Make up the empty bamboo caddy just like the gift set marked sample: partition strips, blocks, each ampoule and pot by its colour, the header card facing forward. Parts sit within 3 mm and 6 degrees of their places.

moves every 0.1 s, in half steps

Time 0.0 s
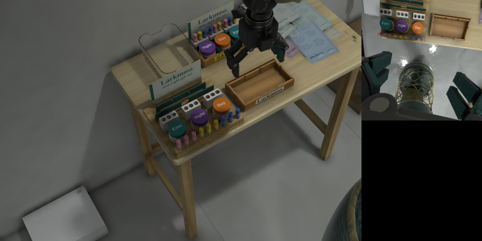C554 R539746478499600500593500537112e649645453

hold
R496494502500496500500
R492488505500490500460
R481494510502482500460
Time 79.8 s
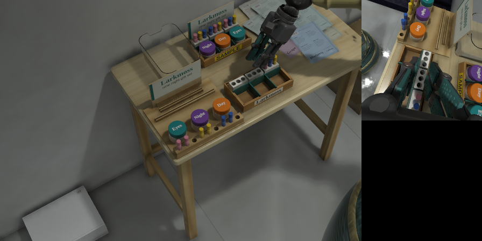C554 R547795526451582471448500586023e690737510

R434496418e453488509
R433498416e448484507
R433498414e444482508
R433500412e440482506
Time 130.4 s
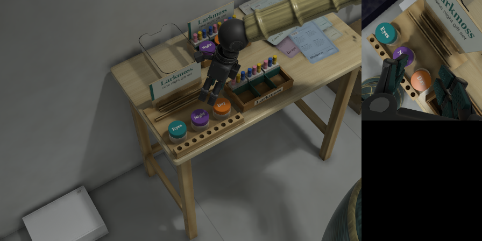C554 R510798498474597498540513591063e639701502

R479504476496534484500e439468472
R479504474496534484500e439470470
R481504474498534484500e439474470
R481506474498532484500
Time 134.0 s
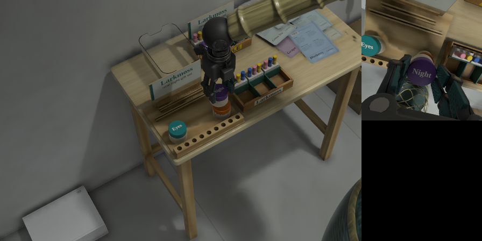C554 R519794497499600501585500552052e625686490

R588502559e583500522
R584508556e574502519
R575516547e564506516
R554520533e543510512
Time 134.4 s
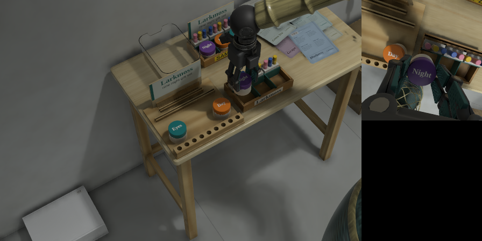C554 R534796507499600500585500552052e642687494

R530524519
R509518507
R500510502
R500504500
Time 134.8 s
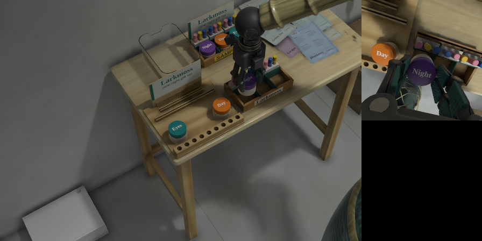C554 R538800510500600500585500552052e645688496

hold
R500500500
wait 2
R500510498500502500500
R498520498
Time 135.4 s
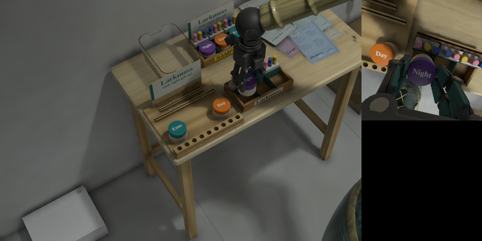C554 R538800510500600500585500552052e644689496

R498520498
R500512498
R500508498
R498508500
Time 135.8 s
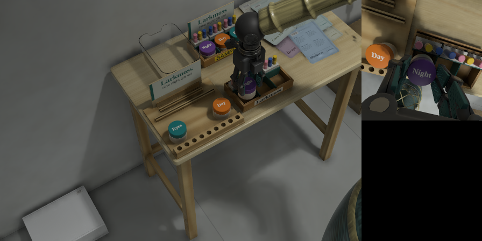C554 R538804510500600500586500551052e643690496

R498510500
R500512500
R502518500e499510506
R500524500e497514508
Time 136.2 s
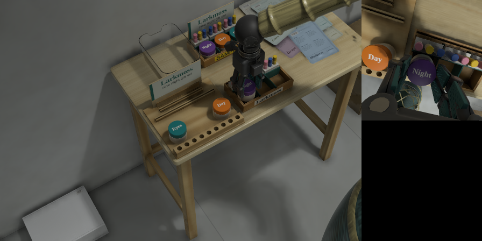C554 R538807510500600501586500551052e642691497

R500526500e495514507
R500522498e494510505
R500510498e498504502
hold
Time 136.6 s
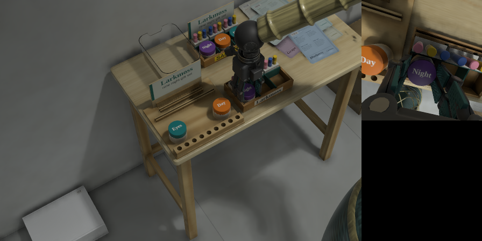C554 R538812510500600500586500551052e641694498

hold
R500500500500500500510
hold
hold
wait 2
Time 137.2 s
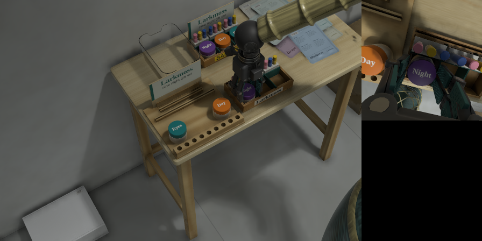C554 R538812510500600500586500551058e641694498

hold
R500496500
R500482500
R498468498500496500500
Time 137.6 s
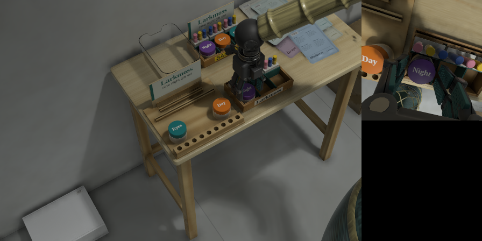C554 R538810510500600500586500551062e642693498

R489464489500484500500
R478468478500470500500e498498498
R471478471500464500500e488506501
R467484467500462500500e480508502
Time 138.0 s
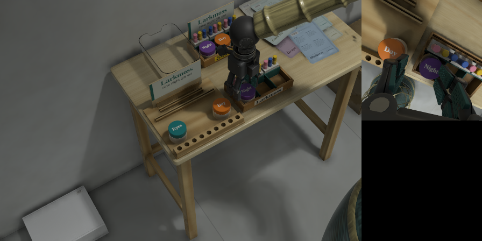C554 R533803505500600501572500569062e641692497

R464488465500462500500e476508500
R464492465500464500500e474510501
R464496465500464500500
R464498465500464500500
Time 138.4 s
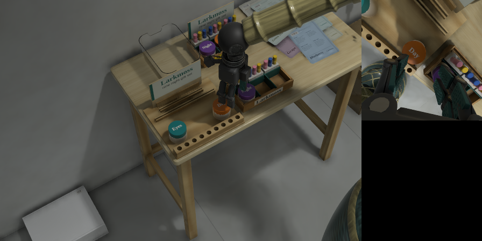C554 R527802499500600501553499585062e635694497

R473508473498472500500
R484514483498480500500
R493510493
R496502498
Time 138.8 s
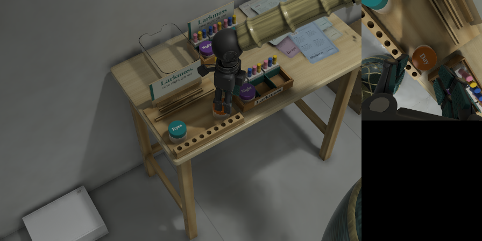C554 R522804495500600500539500592062e631696497

hold
hold
hold
hold
R502510500e503508506
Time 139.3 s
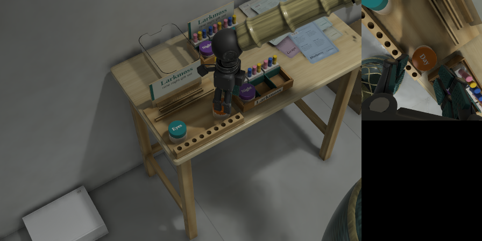C554 R522804495500600500539500592062e631696497

R502522500e499516508
R500530500
R500530500
R500524500
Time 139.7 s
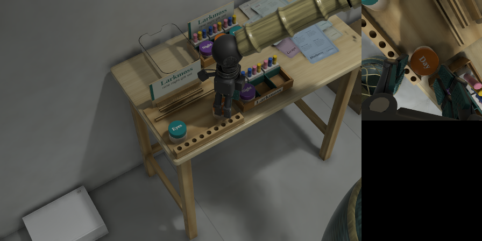C554 R522810495500600500539500592062e630699499

R500518500
hold
R500502500
R500500500502498502486
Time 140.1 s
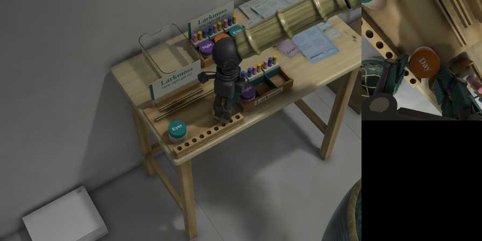C554 R522812495500600500539500592062e629700499

hold
R502500500500500500500
hold
R500496500
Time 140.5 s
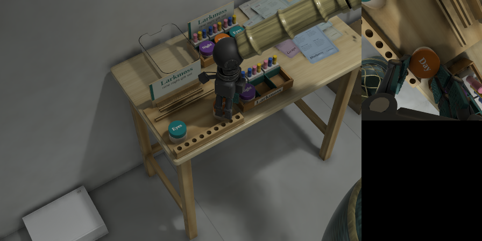C554 R523812495499600500538500592053e629700499

R500486500500500500492
R500470500e510490497
R504452504e520482496
R513438509e527474493
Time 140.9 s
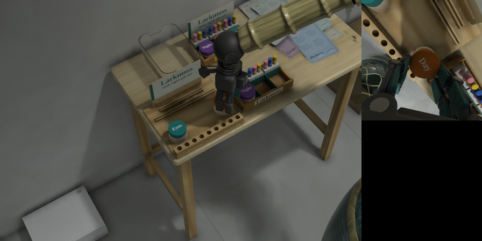C554 R523804496499600501538500592053e632697498

R530438517e544474496
R547448529e558478498
R564468542e569488505
R575486549e577498508
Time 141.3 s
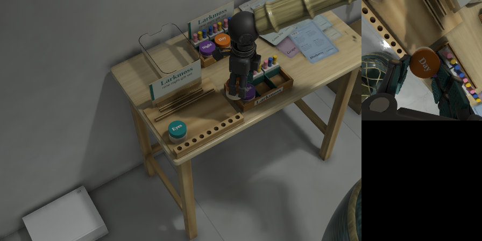C554 R535795503499600500538500592053e644692498

R580498554e579504510
R582506554e577508508
R573510545500502498500e565510506
R560514536e553512505
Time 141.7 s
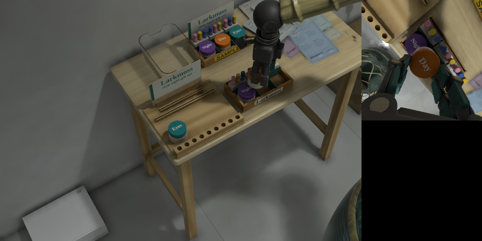C554 R552797514499600500539500592053e661694500

R537514524
R519514512
R506512503
R500506500
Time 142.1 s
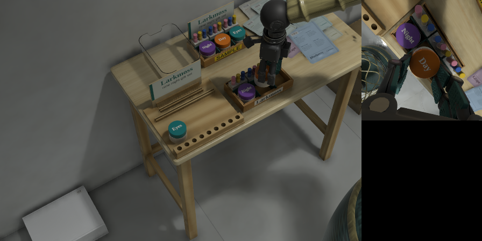C554 R556799516500600500539500592053e665696501

R498502500
hold
hold
hold
R500510498502500502500
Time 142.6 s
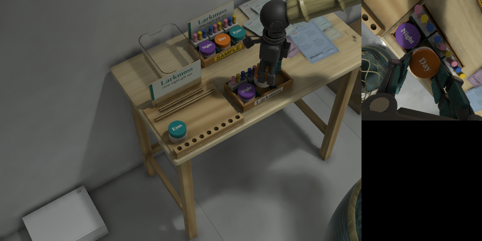C554 R555800516500600500539500592053e665696501

R500522498
R500520500
R500512502
R500508500
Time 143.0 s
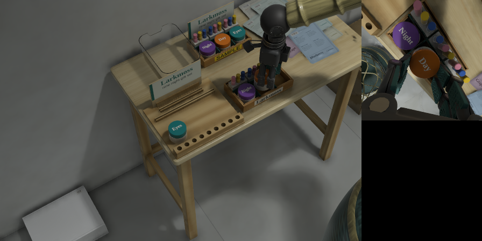C554 R556804516499600501539499592053e664697501

R500510500
R498510500e501512506
R498512500e501512506
R500518500
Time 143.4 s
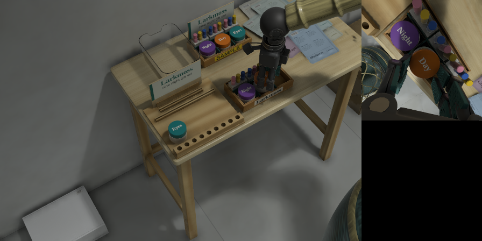C554 R555806516499600501539499592053e664699502

R500524498
R500526498
R500522500
R500512500
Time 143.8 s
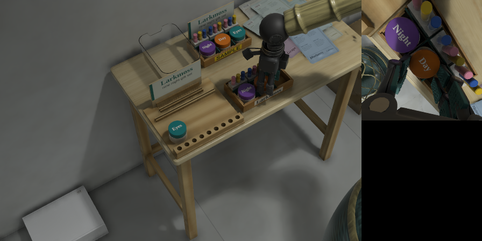C554 R555812516499600501539499592053e662701503

R500502500
hold
hold
R500500500500500500510
R500500500500500500505
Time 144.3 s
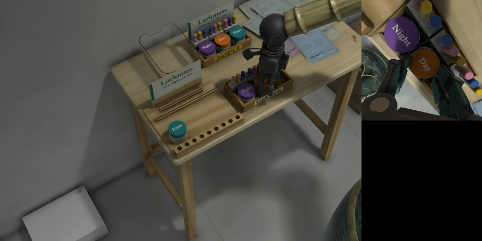C554 R555812516499600501539499592057e662701503

hold
hold
R500496498
R500484498
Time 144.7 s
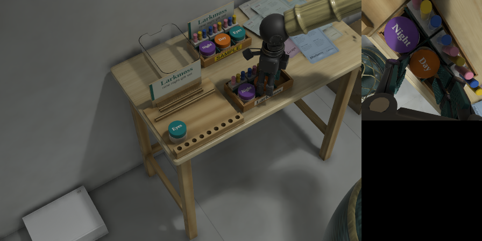C554 R555812516499600501539499592058e662701503

R498468498500500500503e510492497
R487456493
R477452486
R453460471
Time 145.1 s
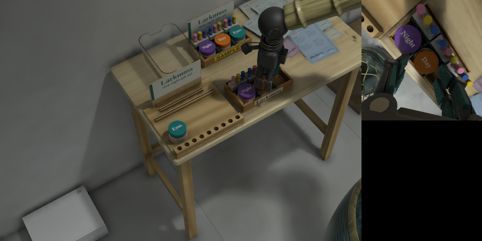C554 R553803515499600501539499592061e662697501

R431472457e441486492
R418488448e425494493
R414498446e417498492
R414500444e414498488
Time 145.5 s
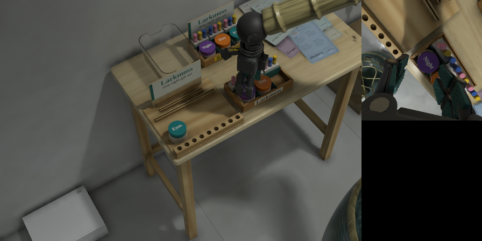C554 R536800505499600501539499592061e647695499

R414502442e414500486
R414502444e416502484
R414502444498498500500e416506482
R414502446e416508480
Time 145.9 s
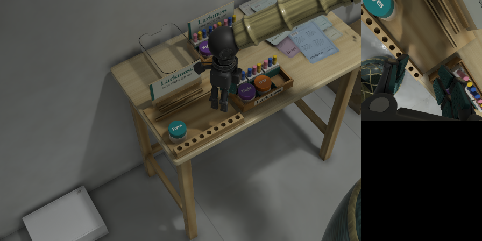C554 R520800494500600501539499592061e628695496

R414502446e417508476
R414502444e417510474
R416502446e421512472
R425504451e429512473
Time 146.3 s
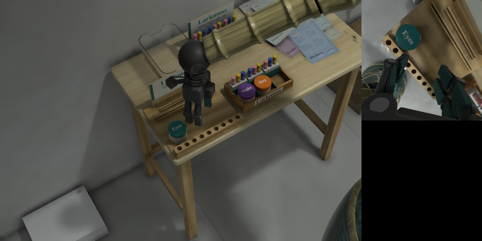C554 R501800482500600500538500592061e609697490

R438510460e441516478
R459514476e460514486
R481516488e477512494
R493510495e492506499
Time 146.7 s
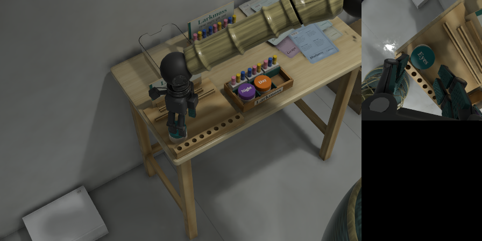C554 R489803475500600500539500592061e599700487

Re498502500
hold
hold
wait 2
R502500500
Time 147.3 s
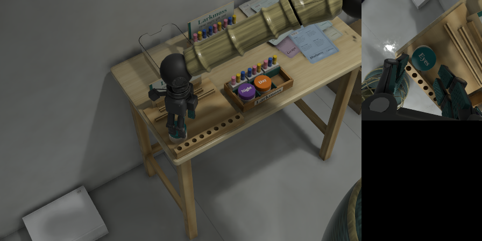C554 R488804474499600500538500592061e599701487

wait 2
R500500500
hold
R500502500
R500512500
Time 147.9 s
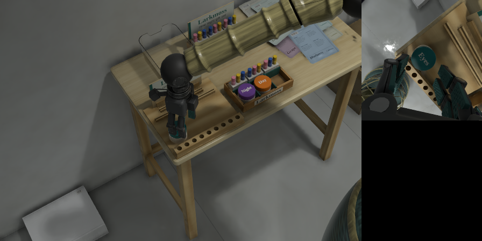C554 R489804474499600500538500592061e599701487

R500522498
R500528498
R500528500e490516503
R500524500e492516505
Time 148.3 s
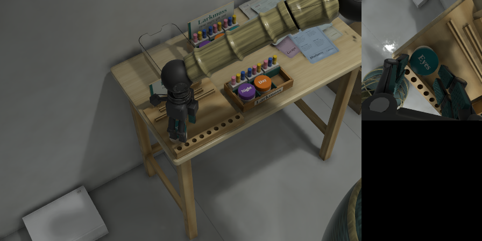C554 R489810474500600500538500592061e598703487

R500518500e494512503
Re496506500
hold
R500498500500500500486
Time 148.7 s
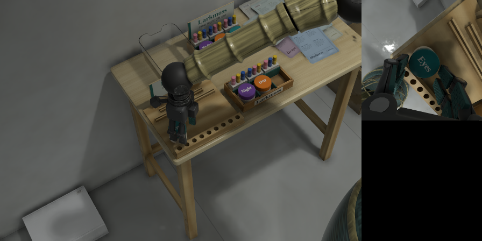C554 R489812474500600500538500592061e597704488

R500500500
hold
hold
R500498500
R500486500500500500492
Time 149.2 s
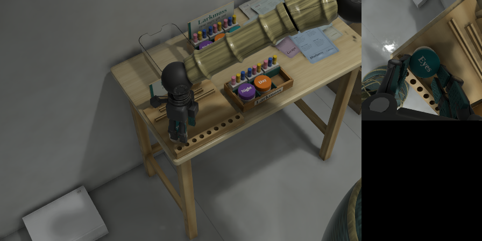C554 R489812474500600500538500592053e597704488

R504472504
R523464514
R547464529e552478519
R569470543e573478527
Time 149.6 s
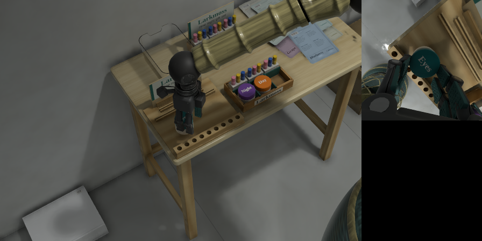C554 R496804479499600500539500592053e604700489

R584476552e583478528
R590476555e589480527
R590476557e591482525
R590480557e591486521
